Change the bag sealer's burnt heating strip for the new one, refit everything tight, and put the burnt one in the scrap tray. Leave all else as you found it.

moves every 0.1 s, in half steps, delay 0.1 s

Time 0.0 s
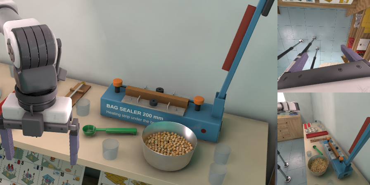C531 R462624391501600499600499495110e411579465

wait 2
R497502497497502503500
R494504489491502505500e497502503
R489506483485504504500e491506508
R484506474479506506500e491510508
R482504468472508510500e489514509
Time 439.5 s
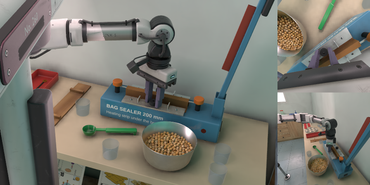C531 R523655492501600500428501569028e432602479

R498448494500496500540e500466503
R496428488500494500540
R493412482500492500540
R494408479500488500540
R495424481500490500539e497456500
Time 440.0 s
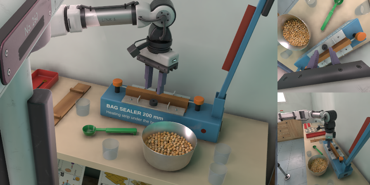C531 R521637489501600500424501565048e432592479

R496446485500494500500e499454498
R497476493500496500500e496466498
R497500497e496480498
R500504500498498501500e499486498
hold
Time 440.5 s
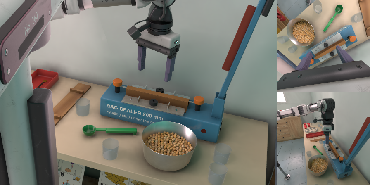C531 R520628486501600500421501562080e431584479

R500500500500500500500
hold
hold
hold
hold
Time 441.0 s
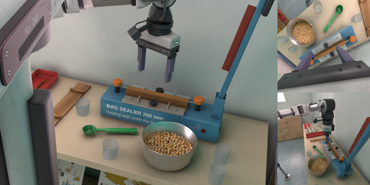C531 R520628486501600500421501561080e431584479

hold
hold
hold
hold
hold
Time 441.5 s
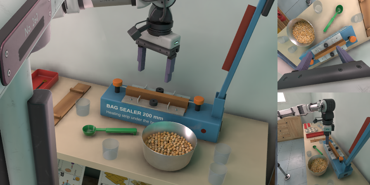C531 R520628486501600500421501561080e431584479

done
